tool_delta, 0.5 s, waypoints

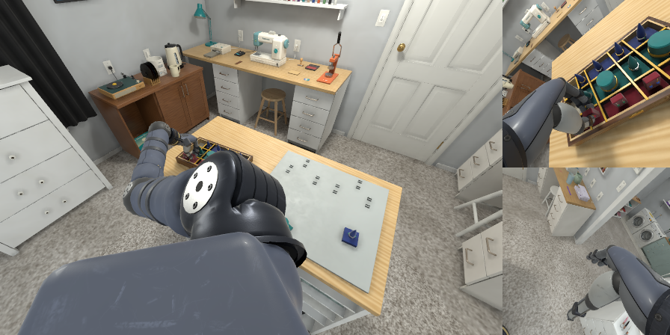R 459 249 -108, 0 100 0, 98 0 19, 96, tips 15 -12 123, 21 106 124, 4 106 125, -13 107 122, -28 104 102. L -267 620 674, -1 100 1, -46 1 -89, 8, tips 14 -35 125, 23 -57 126, 6 -58 125, -10 -43 56, -22 -42 51. Base. Head 79 46. Camera 1542, 0 72 69, 100 0 0

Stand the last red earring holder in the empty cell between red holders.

R500500500 L500500511500500500492t501489497i499506498m500506498r500500500l500500500 B500500500 E500500
